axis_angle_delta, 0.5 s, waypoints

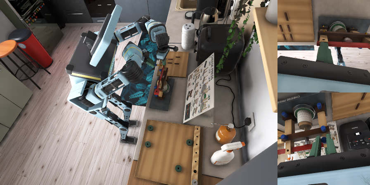R 414 100 1097, 70 -11 -70, 15 99 0, 16. L 493 87 1122, 2 -1 -100, -33 -94 0, 0. Base. Camera 570 -783 2028, -21 55 -81, 98 12 -17

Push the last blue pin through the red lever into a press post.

right position: 1.7 -0.3 0.1; rotation: -0.30 -0.95 -0.13 0.6; gripper: 0.0
left position: -0.1 0.0 -0.9; rotation: 0.20 0.98 -0.05 1.0
base: 0.0 0.0 0.0
